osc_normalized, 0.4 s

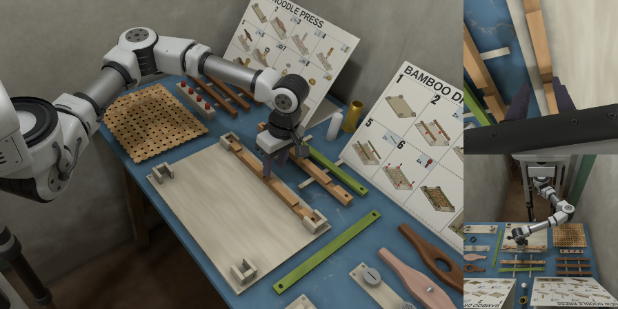R 724 -137 61, 0 0 -100, -100 0 0, 36. Base. Camera 217 -552 739, 47 53 -71, 79 -61 7

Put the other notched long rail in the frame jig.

[0.435, -0.001, 0.083, 0.000, 0.000, 0.000, 0.34, 0.000, 0.000, 0.000]
